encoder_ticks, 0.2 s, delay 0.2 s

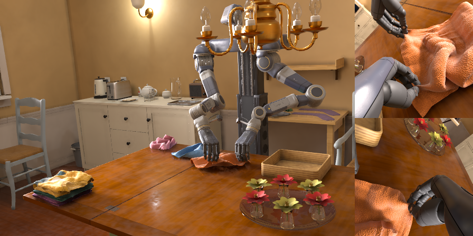R joints -45 48 37 47 0 -61 -48, 554 145 835, 0 0 -100, 50 87 0, 0, tips 17 49 121, 22 60 126, 4 56 124, -13 52 122, -28 53 109. L joints 88 51 -130 108 6 -44 52, 401 212 798, 5 -1 -100, -99 14 -5, 0, tips 15 -48 121, 22 -59 126, 4 -57 125, -13 -52 122, -28 -54 109. Torso joints 628. Base. Camera 1897 1068 1362, -75 -63 -19, -63 77 -7
1533,2591,2472,2579,2048,1353,1497,0,17,49,121,22,60,126,4,56,124,-13,52,122,-28,53,109,3054,2624,565,3280,2115,1548,2642,0,15,-48,121,22,-59,126,4,-57,125,-13,-52,122,-28,-54,109,628,0,0,2048

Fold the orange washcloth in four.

1525,2597,2466,2628,2032,1312,1534,0,22,81,98,19,32,113,5,46,120,-13,52,122,-28,53,109,2991,2740,628,3348,2273,1532,2586,0,21,-81,99,20,-34,114,5,-45,119,-13,-52,122,-28,-54,109,628,0,0,2048
